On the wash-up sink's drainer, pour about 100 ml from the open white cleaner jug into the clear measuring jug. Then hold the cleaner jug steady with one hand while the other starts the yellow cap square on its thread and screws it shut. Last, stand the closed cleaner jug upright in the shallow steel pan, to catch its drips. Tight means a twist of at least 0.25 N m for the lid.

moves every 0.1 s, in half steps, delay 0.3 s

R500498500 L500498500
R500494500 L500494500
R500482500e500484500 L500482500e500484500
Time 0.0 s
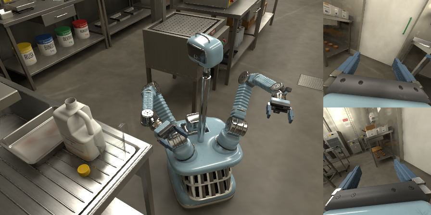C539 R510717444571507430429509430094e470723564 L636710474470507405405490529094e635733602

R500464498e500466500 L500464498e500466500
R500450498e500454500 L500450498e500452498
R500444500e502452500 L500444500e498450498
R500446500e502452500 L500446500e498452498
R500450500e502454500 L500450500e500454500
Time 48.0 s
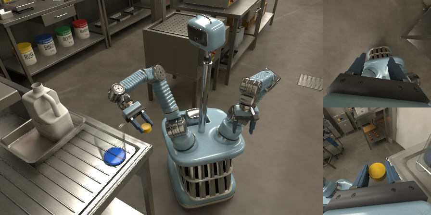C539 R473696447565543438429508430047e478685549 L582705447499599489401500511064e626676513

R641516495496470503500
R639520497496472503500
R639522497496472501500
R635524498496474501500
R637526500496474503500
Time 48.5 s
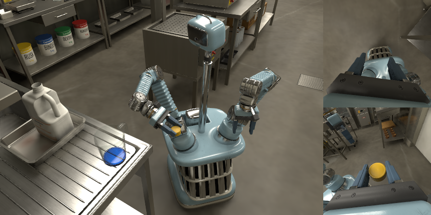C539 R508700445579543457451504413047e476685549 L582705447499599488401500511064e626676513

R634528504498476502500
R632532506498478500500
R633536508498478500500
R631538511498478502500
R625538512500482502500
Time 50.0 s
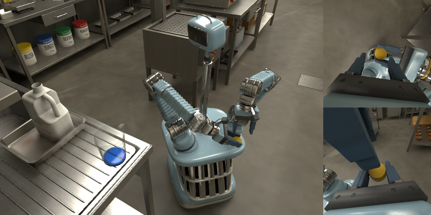C539 R581719446588546490489500401047e479676512 L582705447499599488401500511064e626676514

hold
L496512501
R498498502 L492528499
L490542500
L488550500498500500500
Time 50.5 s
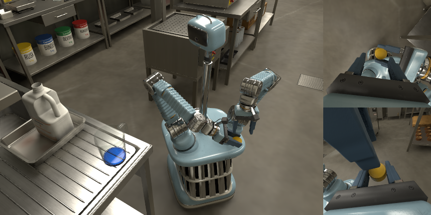C539 R581719446588546490489500401047e479676512 L582705447499599488401500511064e626676513

L490546500
L492538499
L494526499
L496518501
L498508502
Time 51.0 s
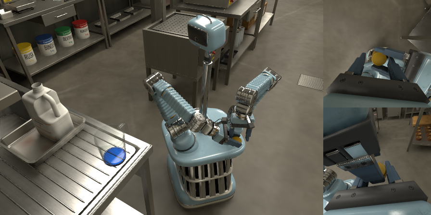C539 R581719446588546490489500401047e479676512 L579715446499599488401500511064e627676515

L500502502
hold
hold
hold
hold
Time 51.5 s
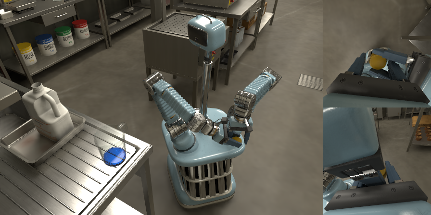C539 R581719446588546490489500401047e479676512 L578720446499599488401500511064e628676515

L498496500
hold
hold
hold
L500498502500500500460
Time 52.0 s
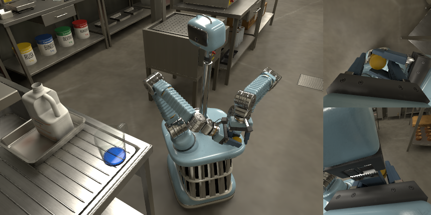C539 R581719446588546490489500401047e479676512 L578720446499599488401500511064e627676515

L500498502500500500460
L500498502500500500460
L502496502500500500460
L502496502500500500490
L502496502500500500490
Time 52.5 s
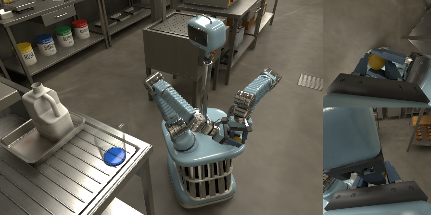C539 R581719446589545490489500401047e479676512 L578720446499599488401500511047e627676515

L502496502500500500490
hold
hold
hold
hold
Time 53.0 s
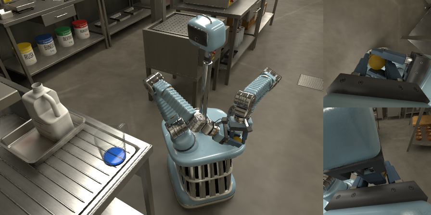C539 R581719446588546490489500401047e479676512 L578720446498599488401500511047e627676515

R498498500500500500511
hold
hold
hold
hold
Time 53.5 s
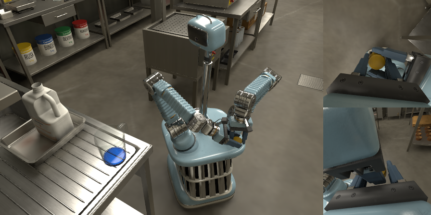C539 R581719446588546490489500401058e479676512 L578720446498599488401500511047e627676515

hold
R490496503 L500488502
R471496506 L500472502
R445498508 L498452502
R423498510 L498434500
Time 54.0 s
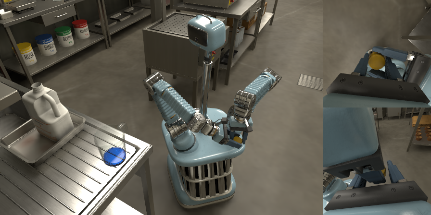C539 R581719446588546490489500401058e479676512 L578720446498599488401500511047e627676515

R430498508 L500440500
R462498506 L500466502
hold
hold
hold
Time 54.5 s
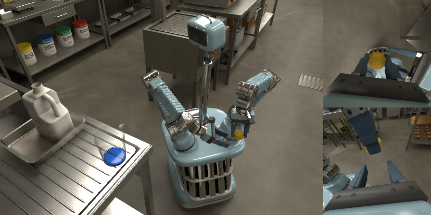C539 R567719448589545490489500401058e476678522 L578709446498599488401500511047e625676512

L500498502
R496496503500500500480 L500500500500496500500
R480498499 L501506494500478500500
R455496495500504498500 L502514486500458500500
R421482487497518494500 L503522477500432500500
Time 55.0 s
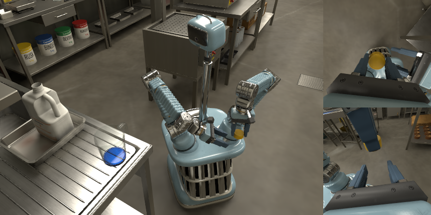C539 R566719448589546490489500401058e476678522 L578708446498599488401500511047e625676512

R394464479495532491500 L503524477500416498500
R379452478494542487500 L501520482500406498500
R375448478494546485500 L502516486498404500500
R374446482492546485500 L505512491498404500500
R372446485492544485500e509532575 L503506495500404500500
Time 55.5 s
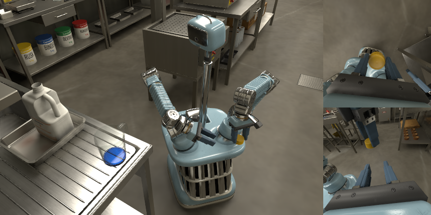C539 R548715444588541476474499403038e474680533 L578713441505599489408500460047e623677508

R371448489492544485500 L502502500500404500500
R367450492490544485500 L502500502500408498500
R366450498490542487500 L503498504500420498500
R368452499490540487500 L501498504500440500500
R369452503490540489500 L500498502500466500500
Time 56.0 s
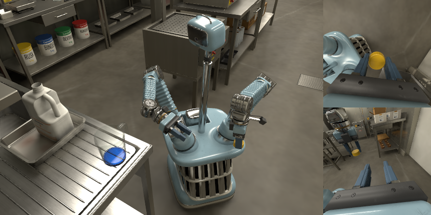C539 R519703441578528444442499419038e476688553 L579715439511599496462500407047e617678504

R366450508490542489500
R364452512491540491500
R365454514491540491500
R363456516491540493500
R363454518491542495500
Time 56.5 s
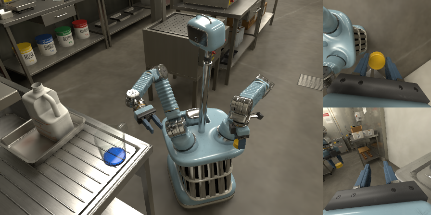C539 R484692441555514418417500444038e482692563 L579716439513599501507500400047e615679502

R364454520491542495500
R364456524491542497500
R364456526494542499500e498490486
R363454529494544499500
R365454528496544501500
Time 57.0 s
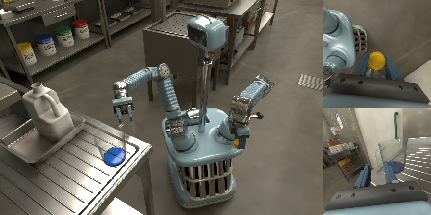C539 R446680446521504402402503479038e486691563 L579716439513599501506500400047e615679502

R365454530496546501500
R365454532498548502500
R366454534498548502500
R366452534501550504500
R371454529501550504500
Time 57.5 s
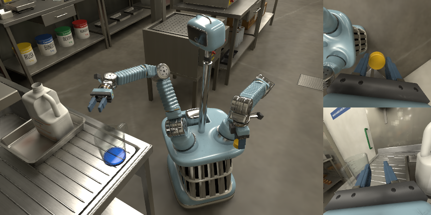C539 R415671453487501401401503513038e485687557 L579716439513599501506500400047e615678502

R404466508501536504500
R443482486500518502500
R475490483
R493494491498504500500
hold
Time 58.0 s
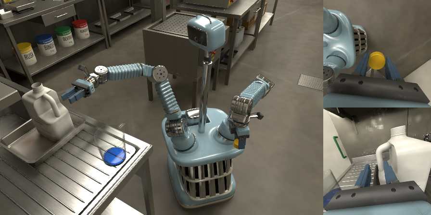C539 R383661460451501413413500549038e482681543 L579716439513599501506500400047e615678502

hold
hold
hold
hold
R503494504 L503498504
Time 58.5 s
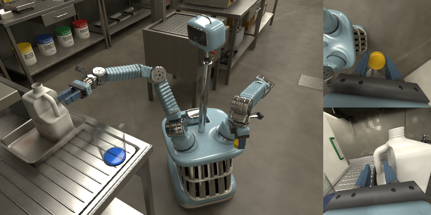C539 R380661457448500415415500552038e481680540 L579716439513599501506500400047e615678502

hold
hold
hold
R493496491
R483494480
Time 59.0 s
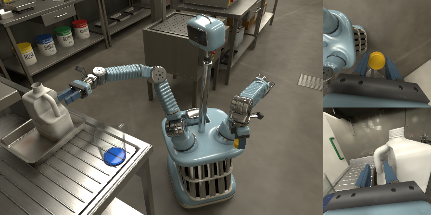C539 R380660457448500415415500552038e481680540 L579716439513599501506500400047e615678502

R475494467
R472492462500502500500
R474490461
R477486467
R482486476
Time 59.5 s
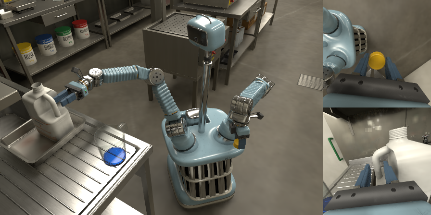C539 R376660453448500414414500552038e478680535 L579716439513599501506500400047e615678502

R487488484
hold
R500494500
hold
hold
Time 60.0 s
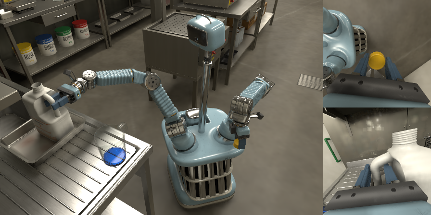C539 R370658445448500415415500552038e473680525 L579716439513599501506500400047e615678502

R500496502500500500462
hold
hold
hold
hold
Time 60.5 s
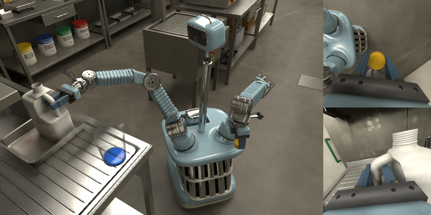C539 R370658445447500415415500553032e472680524 L579716439513599501506500400047e615678502

hold
R495488507500500502500
R489476510498500500500
R488454512498500498500
R492434511498502500500
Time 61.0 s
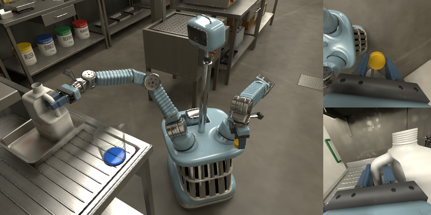C539 R370658445448500415415501552032e472680524 L579716439513599501506500400047e615678502

R501420508e478508461
R505416507e467516483
R503422508501500510500e454526493
R503432506e448532494
R500446502499500508500e450536487
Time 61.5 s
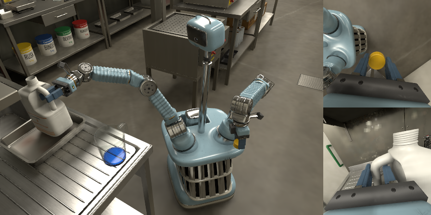C539 R367648446447502415415508553032e469680515 L579716439513599501506500400047e615678502

R502462502e468528489
Re489514494
Re499506496
Re500504498
Re500502502
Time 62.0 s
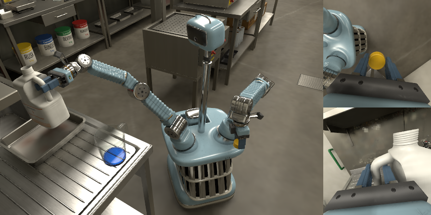C539 R367637447447501415415508553032e458686512 L579716439513599501506500400047e615678503

Re500502502
Re500502502
Re500502502
R513488504503498508500
R533480507503490508500
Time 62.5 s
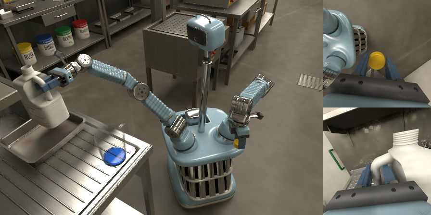C539 R367637447447501415415508553032e458687512 L579716439513599501506500400047e615678503

R561472513501480508500
R590464521501472508500
R611462528501464508500
R622464528501462508500
R620470531500460510500
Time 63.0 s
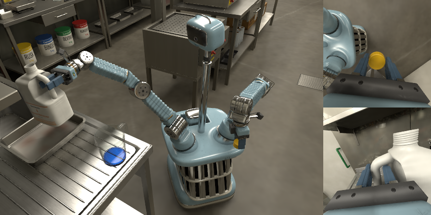C539 R374634448456501410411509544032e460686514 L579716439513599501506500400047e615678503

R620476529500460510500 L502498502498500502500
R620480533498458510500e537492545
R622486534498458510500e538494551
R622490534498458510500e535500555 L500498502500500500500
R622496534497458509500e531504558
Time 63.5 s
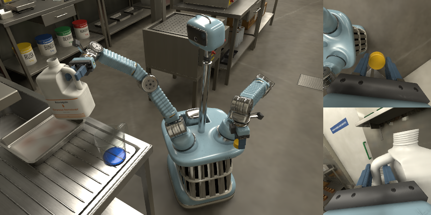C539 R403629453488501401401509512032e470680521 L579716439512599501506500400047e615678503

R623502536497458509500e529506558
R621508537496458511500e527510557 L503496504
R618512535496458511500e524512555
R616520533495458509500e520514556
R614524532495458507500e518516554
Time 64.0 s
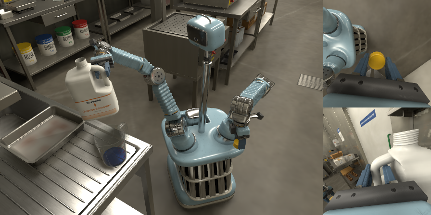C539 R433630460523500403403510477033e479679535 L579716439512599501506500400047e615678502

R612530530493458509500e514520553
R612536530493456509500e509522549
R607540528493458507500e507524545
R609546528493458507500e505526544
R607552526493458507500e500526540
